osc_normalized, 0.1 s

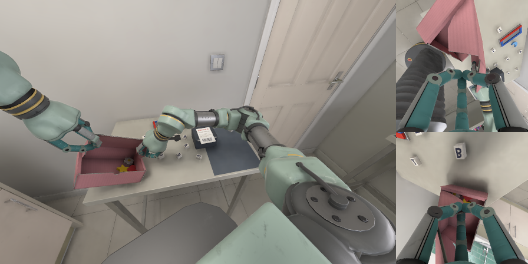R 512 -50 978, 41 44 -80, -83 55 -12, 0, tips 0 -7 146, 4 4 145, -11 4 148. L 488 76 1124, 14 -24 -96, 95 -24 19, 1, tips 0 9 144, 7 -4 145, -7 -4 145. Base. Camera 98 -45 1411, 63 -40 -67, -53 -85 0

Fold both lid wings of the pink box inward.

[-0.001, 0.025, 0.010, -0.001, -0.004, 0.010, 0.87, 0.000, 0.000, 0.000, 0.000, 0.000, 0.000, 0.000, 0.000, 0.000, 0.002, 0.056, -0.014, -0.044, 0.003, -0.002, 1.00, 0.000, -0.022, -0.007, -0.019, 0.010, -0.010, 0.023, 0.013, -0.013, 0.000, 0.000, 0.000]
